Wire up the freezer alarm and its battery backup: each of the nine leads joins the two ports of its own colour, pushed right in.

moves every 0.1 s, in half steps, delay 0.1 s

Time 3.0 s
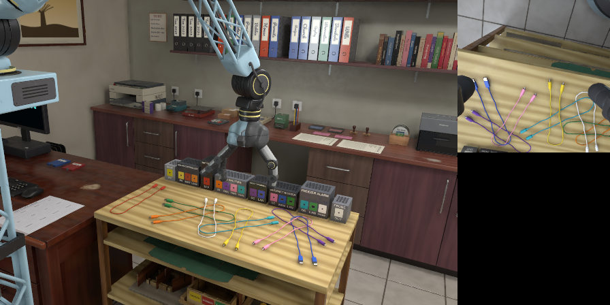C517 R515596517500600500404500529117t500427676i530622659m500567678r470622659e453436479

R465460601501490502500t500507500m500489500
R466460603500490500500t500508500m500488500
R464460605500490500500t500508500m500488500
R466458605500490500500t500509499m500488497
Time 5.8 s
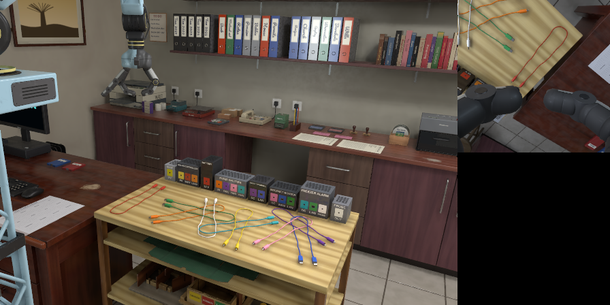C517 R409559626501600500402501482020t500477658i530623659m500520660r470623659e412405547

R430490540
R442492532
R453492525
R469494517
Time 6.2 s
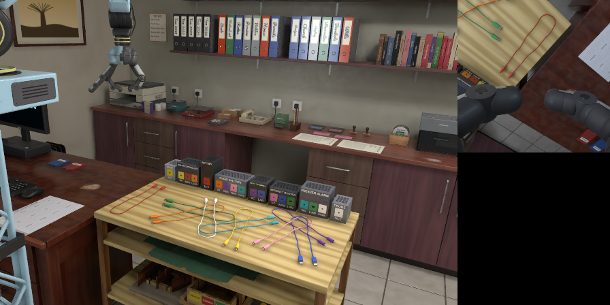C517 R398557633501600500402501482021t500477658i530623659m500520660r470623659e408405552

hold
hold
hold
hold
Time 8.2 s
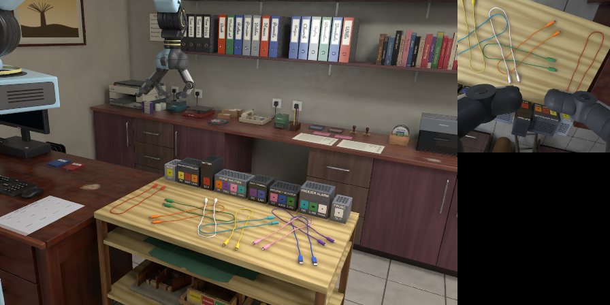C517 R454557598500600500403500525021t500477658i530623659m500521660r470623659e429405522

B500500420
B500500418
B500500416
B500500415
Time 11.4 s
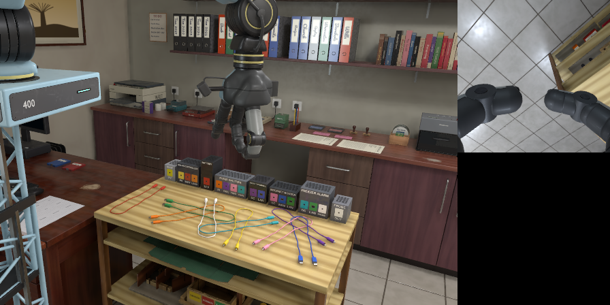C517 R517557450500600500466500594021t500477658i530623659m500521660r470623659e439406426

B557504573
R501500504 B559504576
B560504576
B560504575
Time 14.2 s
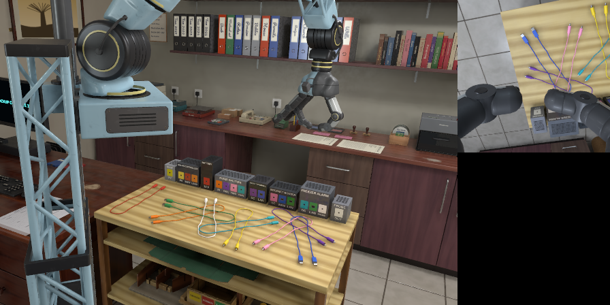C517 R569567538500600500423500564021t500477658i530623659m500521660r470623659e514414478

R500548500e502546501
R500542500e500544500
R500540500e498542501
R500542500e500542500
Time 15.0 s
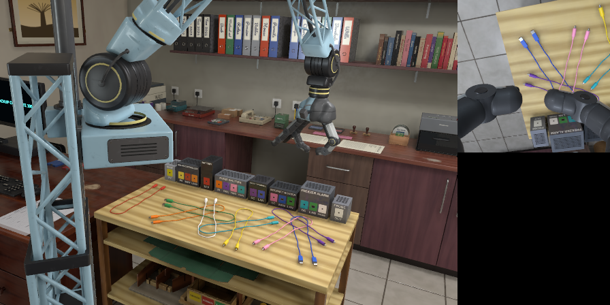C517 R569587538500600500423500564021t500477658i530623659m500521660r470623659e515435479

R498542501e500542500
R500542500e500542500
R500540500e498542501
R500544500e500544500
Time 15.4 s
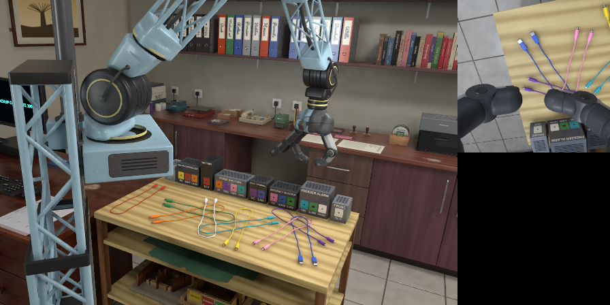C517 R569596538500600500423500564021t500477658i530623659m500521660r470623659e515443479

R500542500e500544500
R500546500e502544499
R500542500e500542500
R500540500e500542500
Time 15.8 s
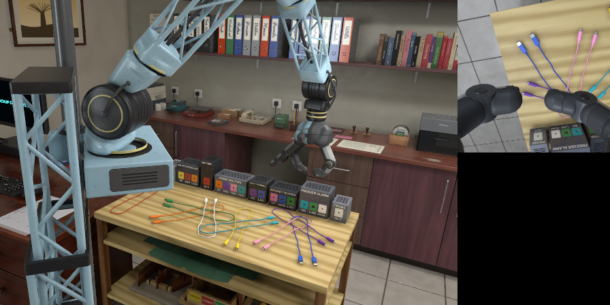C517 R569605538500600500423500564021t500477658i530623659m500521660r470623659e515452479

R500538500e498540499
R499542498e498542501
R499544498e500544500
R500544500e500544500
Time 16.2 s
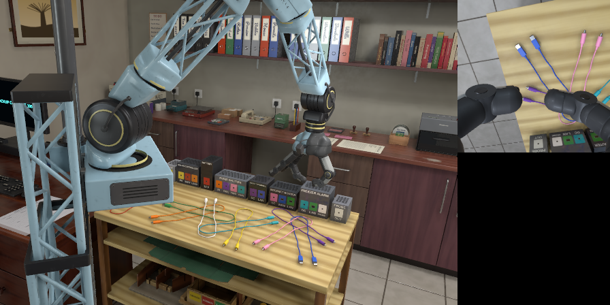C517 R569613538500600500423500564021t500477658i530623659m500521660r470623659e515461479

R500544500e500544500
R500544500e500544500
R500544500e500544500
R500542500e500542500
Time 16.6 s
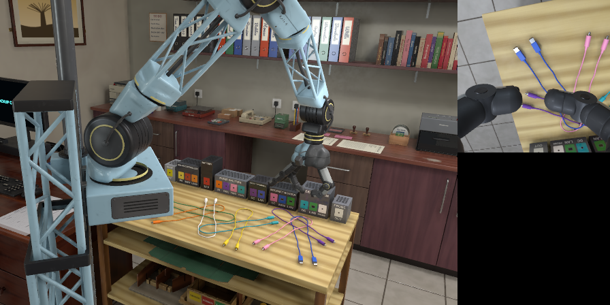C517 R569623538500600500423500564021t500477658i530623659m500521660r470623659e515470479

R500540500e500542500
R500540500e500542500
R500540500e498542499
R500536500e495540497
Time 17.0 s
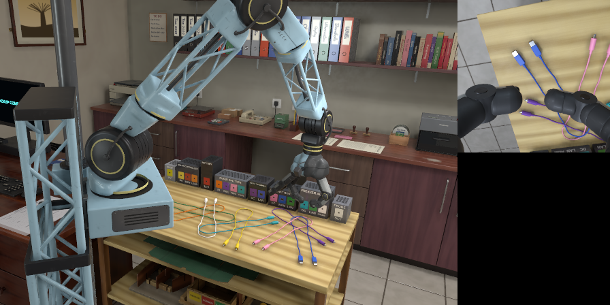C517 R569631538500600500423500564021t500477658i530623659m500521660r470623659e515479479

R498528501e493534498
R498518501e496524499
R500510500e498512501
hold
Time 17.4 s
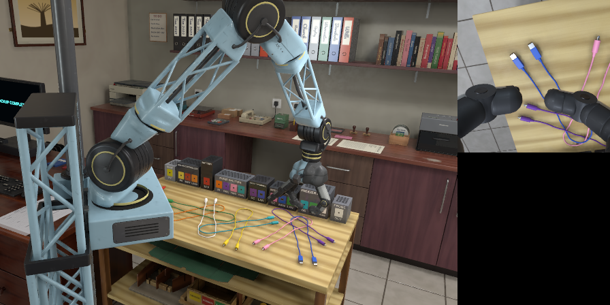C517 R569635539500600500423500564021t500477658i530623659m500521660r470623659e514484478

hold
hold
R485506514
R471510529
R456512545500498500500
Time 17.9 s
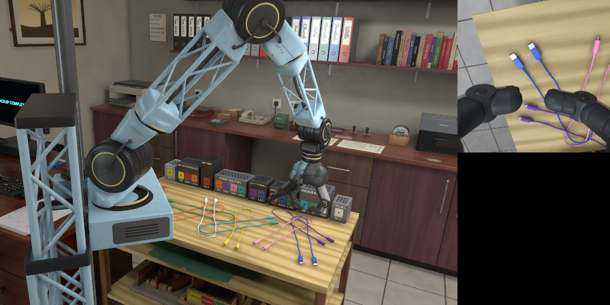C517 R567636540500600500423500564021t500477658i530623659m500521660r470623659e514484480

R447512556500496500500
R436516567501496502500
R429518575502496501500
R424520579502496501500
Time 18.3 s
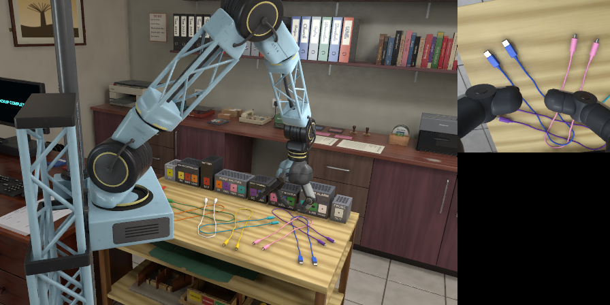C517 R556639552499600500422499562021t500477658i530623659m500521660r470623659e513483490

R422518579501496502500
R422520579501496502500
R424520579502496501500
R424520579502496501500
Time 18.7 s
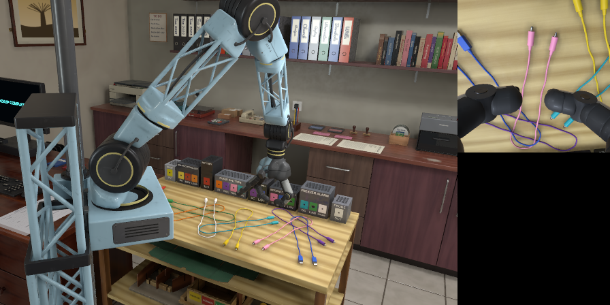C517 R540643569498600500420499560021t500477658i530623659m500521660r470623659e512484503

R422518579502494501500
R422520579
R424520579501496502500
R424520579501496502500e498518567
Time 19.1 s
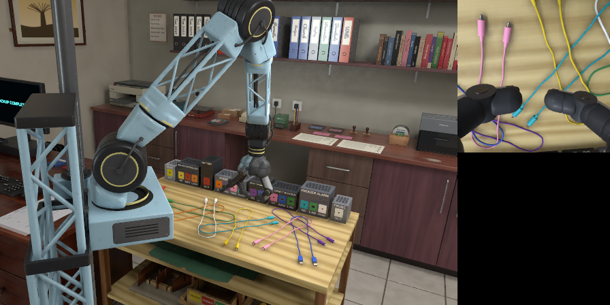C517 R526646583498600501418498557021t500477658i530623659m500521660r470623659e511485514

R424518579502494501500
R422518579
R422518579502496501500
R424520579501496502500
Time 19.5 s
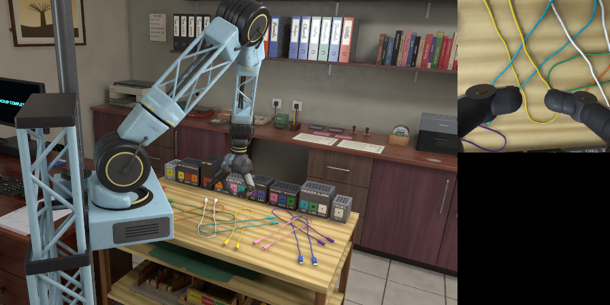C517 R508651601497600502416497555021t500477658i530623659m500521660r470623659e508489533

R424520579502494501500
R422520579502494501500
R422518579502496501500
R424518579501496502500
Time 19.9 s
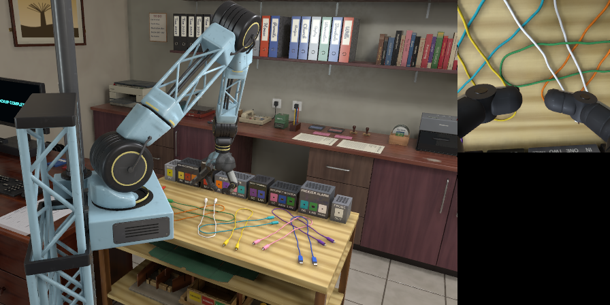C517 R492655618496600502414496552021t500477658i530623659m500521660r470623659e503495549

R424518579502496501500
R424520579502496501500
R424518579502496501500
R424518579502496501500
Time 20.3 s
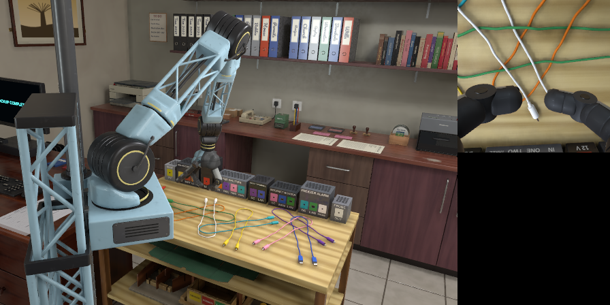C517 R476659634495600502413495549021t500477658i530623659m500521660r470623659e497502563

R422518579502496501500
R422520577502494501500
R422520577e469546560
R424518579502496501500e468548558
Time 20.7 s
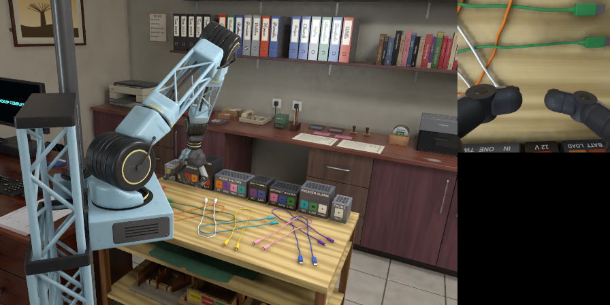C517 R461663651494600502412494546021t500477658i530623659m500521660r470623659e490511576

R424518579502496501500
R424518579502496501500
R424518577502496501500
R430516571502496501500
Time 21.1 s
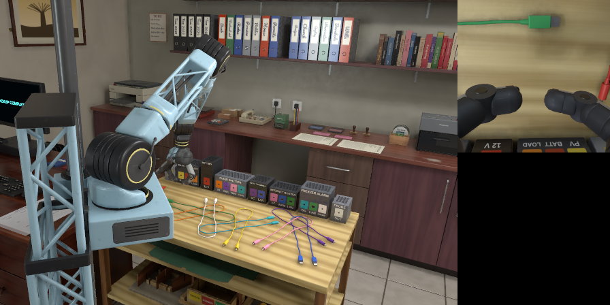C517 R445667667493600503411493544021t500477658i530623659m500521660r470623659e481521588

R438514563502496501500
R446512554502496501500
R454510546
R464508535
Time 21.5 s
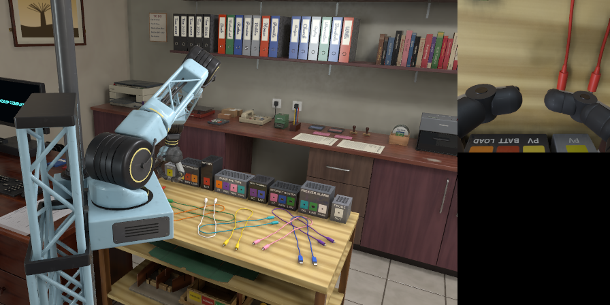C517 R434670679492600503410492542021t500477658i530623659m500521660r470623659e475528595

R476506525
R487502514
hold
hold
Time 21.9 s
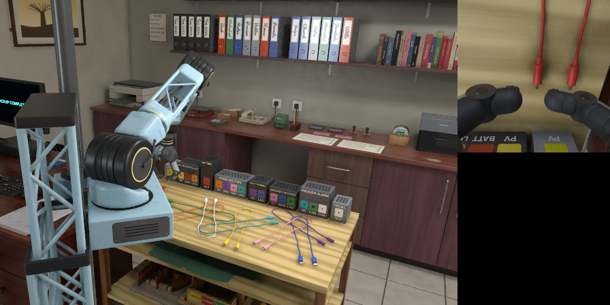C517 R428671685492600503409492542021t500477658i530623659m500521660r470623659e471532598

hold
R500500500
R498502499t500502500i500502498m500498500r500502498
R492512492t500501500m500499500
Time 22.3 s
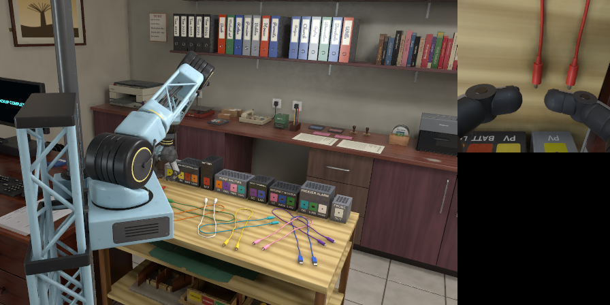C517 R428672685492600503409491542020t500477658i530623659m500520660r470623659e471532598

R486526485500502500500t500503499i500500499m500495498r500500499
R480540481500504500500t500503500i500502498m500498500r500502498
R478546481500504500500t500502499m500497499
R483544484t500504498i500501499m500494497r500501499
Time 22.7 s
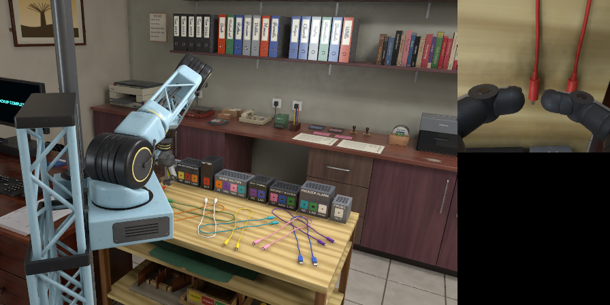C517 R424679681492600503410492544014t500480658i530620661m500517659r470620661e468535600

R491538490t500499500i500504496m500500501r500504496
R496530495t500502499i500503497m500497499r500503497
R499522498t500500501i500505496m500503502r500505496
Ri500503497r500503497
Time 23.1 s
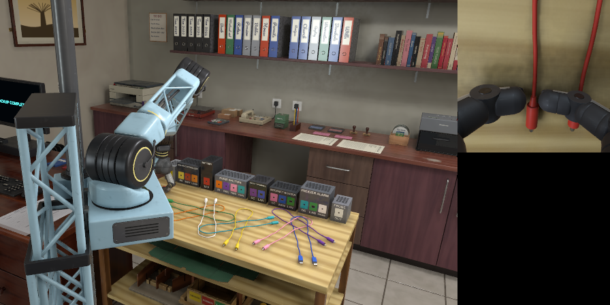C517 R423685680492600503410492544010t500481656i530619662m500514659r470619662e467538602

Ri500505496r500505496
R498506501t500499503i500505496r500505496
Rt500498503
Rt500500502m500499500
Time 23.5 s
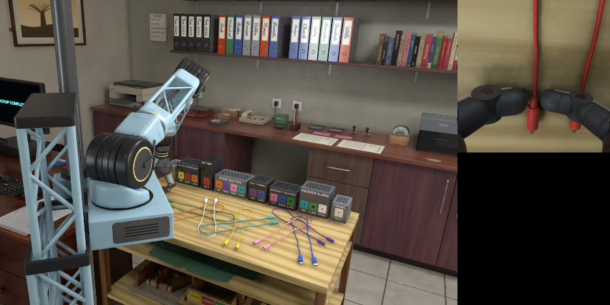C517 R423685680493600503410492544012t500482656i530623659m500517660r470623659e467538602

Rt500503502m500495500
hold
Rt500503502m500495500
Rt500502502m500495500
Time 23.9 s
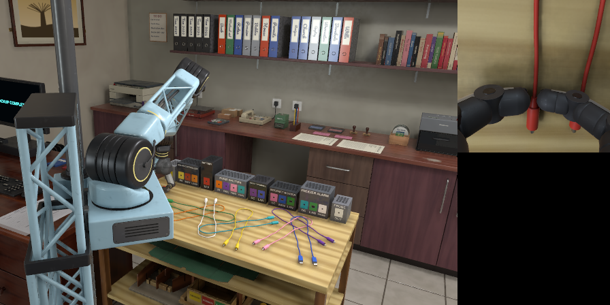C517 R423685680493600503410492544004t500485656i530625657m500512660r470625657e467538602

Rt500502502m500495500
Rt500497502m500499500
Rt500500501i500498501m500497498r500498501
Rt500502499i500495504m500494496r500495504
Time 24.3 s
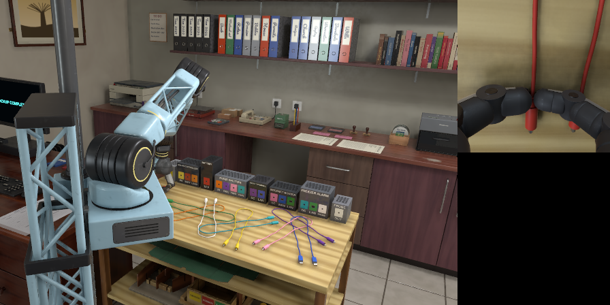C517 R423685680493600503410492544001t500485656i530624657m500510660r470624657e467538602

Rt500504499i500493506m500492496r500493506
R498504499i500492506r500492506
R498498499i500492506r500492506
R498490499i500492506r500492506
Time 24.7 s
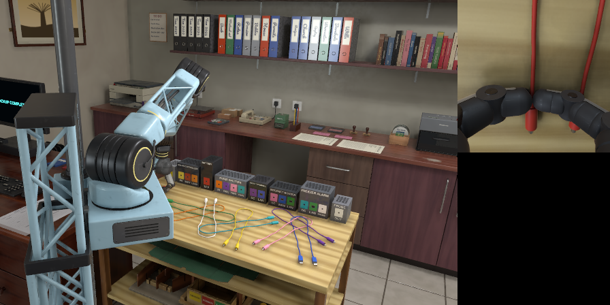C517 R423685680493600503410492544000t500486656i530616664m500509660r470616664e467538602

R498478501t500502500i500492505m500496498r500492505
R500468500i500492505m500495498r500492505
R500460500i500493504r500493504e511478487
R501458498i500494503r500494503
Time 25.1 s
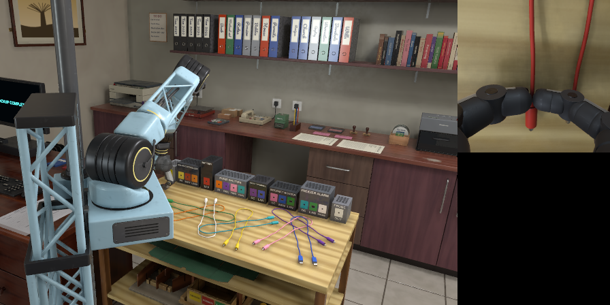C517 R422680680492600504410491544000t500486657i530606670m500509660r470606670e468534600

R502470499
hold
Rt500502500i500502500m500496498r500502500
Ri500503499r500503499
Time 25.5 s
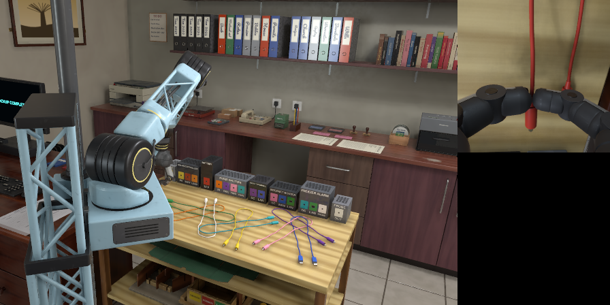C517 R423676680492600504410491544000t500486657i530603672m500509660r470603672e468532599

Ri500503498r500503498
R501496498i500502499r500502499
R512484497
R523470494
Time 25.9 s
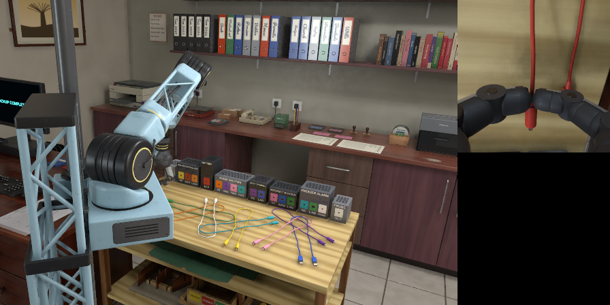C517 R423675680492600503410492544000t500486658i530607670m500509660r470607670e469531598

R539460489501500498500
R552460486
R571466479499500498500
R586474472499498498500
